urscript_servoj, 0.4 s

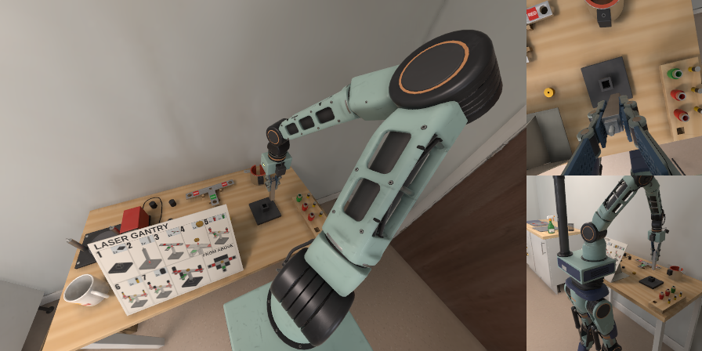R joints -109 -37 -114 122 -48 44 24, 439 -119 218, 11 1 -99, 0 -100 -1, 19. Torso joints 446. Base. Camera -4 105 784, 65 -27 -71, -38 -93 0
servoj([-1.8983, -0.6411, -1.9967, 2.1360, -0.8375, 0.7698, 0.4169])
rq_move(220)
set_torso([0.446])
set_base([0.000, 0.000, 0.0000])

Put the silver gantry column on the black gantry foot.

servoj([-2.0275, -0.6791, -2.0499, 2.0873, -0.8780, 0.7695, 0.4945])
rq_move(255)
set_base([0.000, 0.000, 0.0001])
